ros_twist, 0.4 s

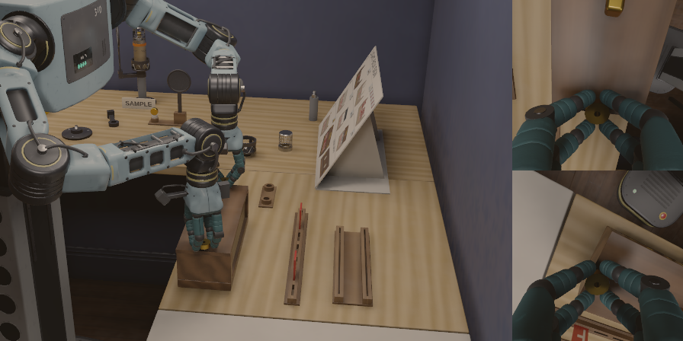R 437 -184 113, 0 1 -100, -59 81 0, 3, tips 19 -9 131, 19 10 131, -19 10 131, -19 -11 131. L 390 88 114, 0 0 -100, -96 -28 0, 3, tips 19 10 131, 19 -10 131, -19 -10 131, -19 9 131. Base. Camera 880 -1380 895, -24 86 -44, 96 28 1

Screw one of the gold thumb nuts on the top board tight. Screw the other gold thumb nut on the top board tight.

right_twist: {linear: {x: -0.003, y: -0.001, z: -0.002}, angular: {x: 0.00, y: 0.00, z: 0.05}}
right_gripper: {position: 0.000}
right_thumb: {thumb_x: 0.000, thumb_y: 0.010, thumb_z: -0.001}
right_index: {index_x: 0.000, index_y: -0.013, index_z: 0.000}
right_middle: {middle_x: 0.000, middle_y: 0.002, middle_z: 0.000}
right_ring: {ring_x: 0.000, ring_y: 0.015, ring_z: 0.000}
left_twist: {linear: {x: 0.000, y: -0.001, z: 0.000}, angular: {x: 0.00, y: 0.00, z: 0.06}}
left_gripper: {position: 0.000}
left_thumb: {thumb_x: 0.000, thumb_y: -0.016, thumb_z: -0.004}
left_index: {index_x: 0.000, index_y: 0.022, index_z: -0.006}
left_middle: {middle_x: 0.000, middle_y: 0.023, middle_z: -0.007}
left_ring: {ring_x: 0.000, ring_y: -0.022, ring_z: -0.006}
cmd_vel: {linear: {x: 0.000, y: 0.000}, angular: {z: 0.000}}
